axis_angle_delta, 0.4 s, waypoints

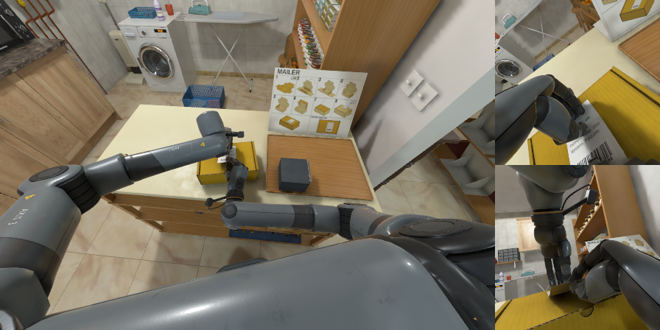R 518 -22 944, 92 22 -33, 39 -67 64, 0, tips 16 43 122, 24 52 124, 6 45 63, -14 42 56. L 593 -31 938, -12 -3 -99, -97 22 11, 13, tips 17 -31 124, 25 -61 125, 6 -61 124, -14 -62 121. Base. Head -12 55. Camera 120 -15 1478, 56 -12 -82, -21 -98 0

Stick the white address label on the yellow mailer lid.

right position: 0.0 0.0 0.0; thumb: 0.0 -0.6 0.0; index: 0.1 0.5 0.0; middle: 0.0 0.0 0.1; ring: 0.0 0.0 0.1
left position: -0.1 0.0 -0.3; rotation: 0.08 1.00 0.02 0.3; gripper: 1.5; thumb: 0.0 0.0 0.0; index: 0.0 -0.2 0.0; middle: 0.0 -0.2 0.0; ring: 0.0 0.0 0.0
base: 0.0 0.0 0.0
head: -0.2 -0.1
